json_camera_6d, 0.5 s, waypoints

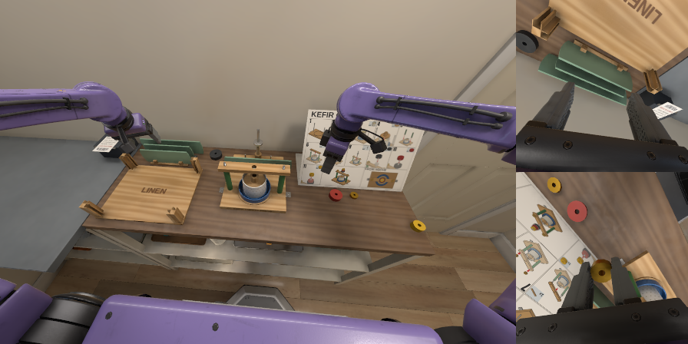R 222 -20 544, 1 63 77, -51 67 -54, 27. L -391 -107 595, -11 26 96, -96 21 -17, 74. Base. Camera 603, 0 -63 -78
{"right": {"position": [0.222, -0.020, 0.544], "rotation": [0.858, 0.393, -0.330, -0.513, 0.667, -0.540], "gripper": 0.027}, "left": {"position": [-0.391, -0.107, 0.595], "rotation": [0.249, 0.942, -0.223, -0.962, 0.214, -0.171], "gripper": 0.074}, "base": [0.000, 0.000, 0.000]}

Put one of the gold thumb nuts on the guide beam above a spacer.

{"right": {"position": [0.089, -0.055, 0.525], "rotation": [0.997, 0.065, -0.051, -0.083, 0.772, -0.630], "gripper": 0.018}, "left": {"position": [-0.391, -0.107, 0.594], "rotation": [0.249, 0.942, -0.223, -0.962, 0.214, -0.170], "gripper": 0.074}, "base": [0.000, 0.000, 0.000]}
